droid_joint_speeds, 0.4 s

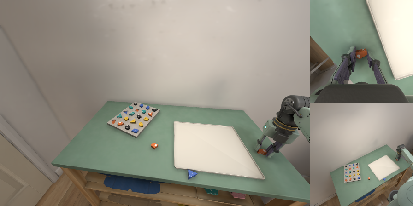R joints 86 98 -83 74 -84 99 17, 627 -456 26, 0 0 -100, 48 88 0, 30. Torso joints 581. Base. Camera 245 10 492, 84 10 -54, 11 -99 0

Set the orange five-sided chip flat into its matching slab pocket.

[-0.01, 0.10, 0.06, -0.01, 0.06, 0.08, -0.02, 0.80, 0.000, 0.000, 0.000, 0.000]
